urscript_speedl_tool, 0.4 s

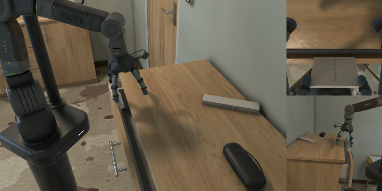R -86 539 812, 9 100 3, -52 7 -85, 140, tips 0 -84 146, 83 0 147, 4 73 150, -73 -4 150. Camera 599, -2 58 81, 100 4 0

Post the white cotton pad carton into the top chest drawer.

speedl(in_tool([0.022, -0.023, 0.071, 0.00, 0.00, 0.00]), a=5)
rq_move(42)
set_thumb([0.000, 0.000, 0.000])
set_index([0.000, 0.000, 0.000])
set_middle([0.000, 0.000, 0.000])
set_ring([0.000, 0.000, 0.000])
